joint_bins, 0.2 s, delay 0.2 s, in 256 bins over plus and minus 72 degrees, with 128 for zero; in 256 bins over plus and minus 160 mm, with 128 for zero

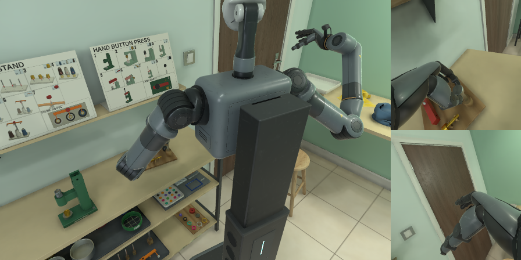R joints -36 38 82 121 -78 62 -143, 315 -502 637, 78 46 -42, 59 -75 29, 96, tips 17 -13 122, 29 106 123, 6 107 125, -18 107 121. L joints 14 35 -42 102 24 -51 39, 544 101 125, -6 -20 -98, -97 26 1, 11, tips 15 -27 123, 25 -65 124, 6 -44 64, -13 -42 56. Torso joints 808. Base. Camera -571 483 946, 75 -38 -54, -46 -89 -1

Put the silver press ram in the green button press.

128 128 128 128 128 128 128 255 128 128 128 128 128 128 128 128 128 128 128 128 128 130 130 134 130 123 129 0 128 128 128 128 128 128 128 128 128 128 128 128 128 128 128 128
